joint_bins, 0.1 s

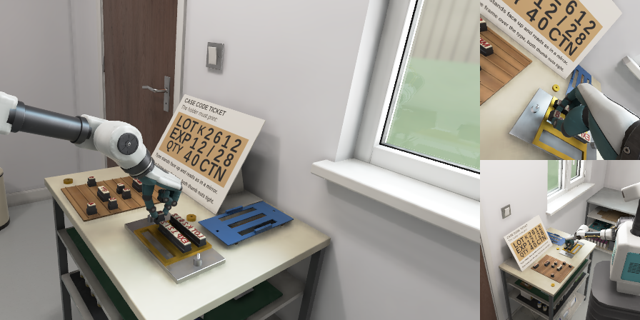R joints -8 52 72 50 -34 9, 365 -623 59, 0 0 -100, 94 -34 0, 5, tips 15 33 124, 16 60 125, 7 45 62, -10 43 56, -22 42 51. Torso joints 461. Base. Camera -184 -1095 458, 85 42 -33, 48 -87 11

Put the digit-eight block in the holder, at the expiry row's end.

128 128 128 128 128 127 0 128 128 128 128 128 128 128 128 128 128 128 128 128 128 128 128 128 128 128
